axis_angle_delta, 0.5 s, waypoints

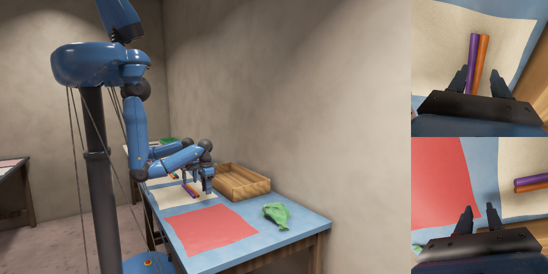R 368 -241 84, 0 0 -100, -4 100 0, 32. L 351 -12 57, 0 0 -100, 100 3 0, 52. Base. Camera -22 -1254 541, 36 92 -17, 93 -37 -4

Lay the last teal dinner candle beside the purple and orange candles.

right position: 0.0 0.0 0.0
left position: 5.8 14.3 2.2; rotation: -0.02 -0.04 -1.00 5.5; gripper: 4.9
base: 0.0 0.0 0.0
